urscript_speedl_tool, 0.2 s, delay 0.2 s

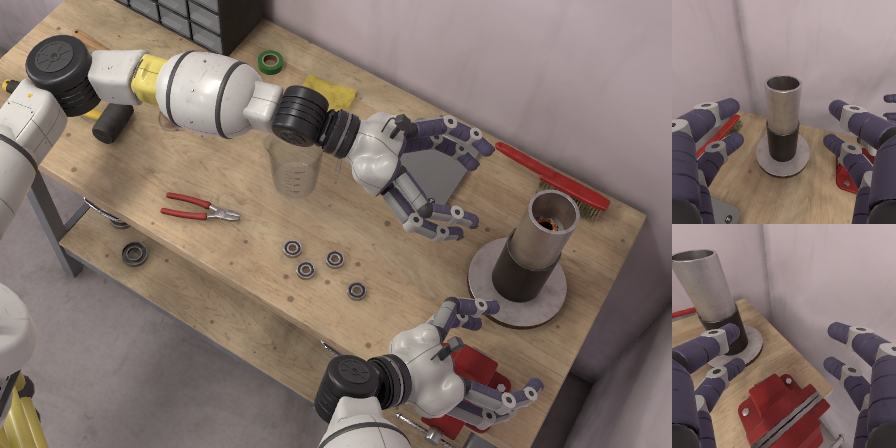R 366 1413 550, 84 41 35, 39 0 -92, 130, tips 29 -78 234, 29 78 235, -29 77 234, -29 -78 235. L 313 1324 837, 93 29 -24, -25 0 -97, 132, tips 29 79 235, 29 -79 235, -29 -79 235, -29 78 234. Camera 1636, 5 87 50, 100 -5 0

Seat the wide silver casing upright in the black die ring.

speedl(in_tool([0.000, 0.000, 0.000, 0.00, 0.00, 0.00]), a=5) # right
rq_move(91) # right
set_thumb([0.000, 0.000, 0.000]) # right
set_index([0.000, 0.000, 0.000]) # right
set_middle([0.000, 0.000, 0.000]) # right
set_ring([0.000, 0.000, 0.000]) # right
speedl(in_tool([0.000, -0.002, -0.003, 0.00, 0.00, 0.00]), a=5) # left
rq_move(89) # left
set_thumb([0.000, 0.000, 0.000]) # left
set_index([0.000, 0.000, 0.000]) # left
set_middle([0.000, 0.000, 0.000]) # left
set_ring([0.000, 0.000, 0.000]) # left
